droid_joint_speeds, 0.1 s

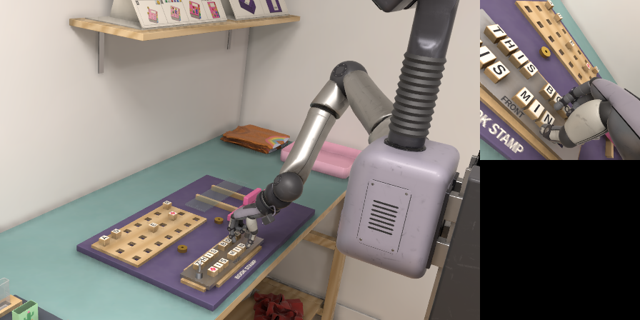R joints 123 43 16 132 18 47 -55, 410 -168 60, 0 0 -100, 100 -1 0, 15, tips 13 20 104, 13 59 105, 5 36 61, -8 34 54. Torso joints 811. Base. Camera -90 898 726, 41 -84 -36, -87 -48 11

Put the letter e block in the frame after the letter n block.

[-0.10, -0.55, 0.23, -0.78, 0.60, -0.55, -0.13, 0.79, 0.000, 0.000, 0.000, 0.000, 0.000, 0.000, 0.000, 0.000, 0.000, 0.000, -0.001, 0.009, 0.000, 0.000, 0.000, 0.00]
